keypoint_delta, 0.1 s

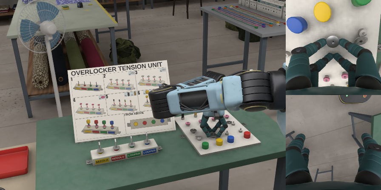R 830 491 1140, 0 100 0, -100 0 3, 112, tips 19 -66 131, 19 66 131, -19 66 131, -19 -66 131. L 240 744 1212, 0 100 0, -100 0 5, 24, tips 19 18 132, 19 -21 131, -19 -7 131, -19 7 131. Base. Camera 770, -2 42 91, 100 5 0

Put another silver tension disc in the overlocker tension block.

R500500500 L500500500517500499484500501t500495499i500506498m500504498r500496498 B500500500
